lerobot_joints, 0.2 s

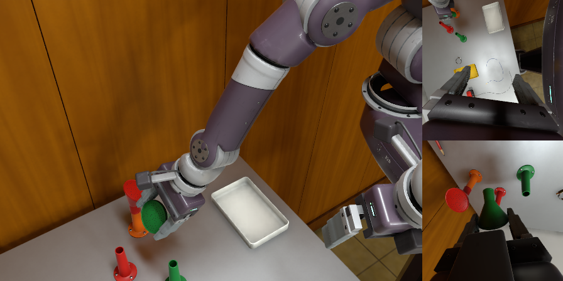R joints 6 13 87 53 68 -10 91, 506 -268 167, 48 -20 -85, -15 94 -31, 63. L joints -23 -3 18 133 40 28 62, 284 17 374, 2 -35 -94, -96 25 -11, 94. Torso joints 929. Camera 604 242 872, -28 -66 -70, -92 39 0
{"right_j1.pos": 5.5, "right_j2.pos": 13.5, "right_j3.pos": 86.7, "right_j4.pos": 53.2, "right_j5.pos": 68.2, "right_j6.pos": -9.8, "right_j7.pos": 90.9, "right_grip.pos": 67, "left_j1.pos": -23.3, "left_j2.pos": -3.3, "left_j3.pos": 18.3, "left_j4.pos": 133.2, "left_j5.pos": 40.4, "left_j6.pos": 28.5, "left_j7.pos": 62.4, "left_grip.pos": 100, "t1.pos": 929.0}

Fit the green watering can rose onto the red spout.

{"right_j1.pos": 4.2, "right_j2.pos": 17.2, "right_j3.pos": 85.3, "right_j4.pos": 48.5, "right_j5.pos": 68.5, "right_j6.pos": -13.3, "right_j7.pos": 104.9, "right_grip.pos": 57, "left_j1.pos": -23.3, "left_j2.pos": -3.5, "left_j3.pos": 17.9, "left_j4.pos": 133.2, "left_j5.pos": 39.9, "left_j6.pos": 28.8, "left_j7.pos": 63.0, "left_grip.pos": 100, "t1.pos": 926.8}
